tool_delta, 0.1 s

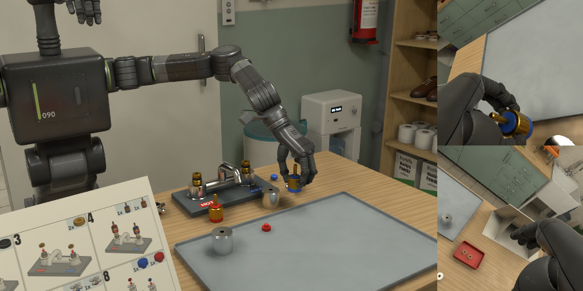R -282 62 1002, 0 100 0, 47 0 -88, 96, tips 15 -12 123, 21 106 124, 4 106 125, -13 107 122, -28 104 102. L 174 476 1032, 1 100 0, -76 1 65, 26, tips 16 -26 124, 25 -67 125, 6 -67 125, -10 -43 56, -22 -42 51. Camera 1402, -1 34 94, 100 4 0

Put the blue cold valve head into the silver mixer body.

R500500500500500500500 L495552482499501505486t502471490i497516495m500514495r500500500l501501500
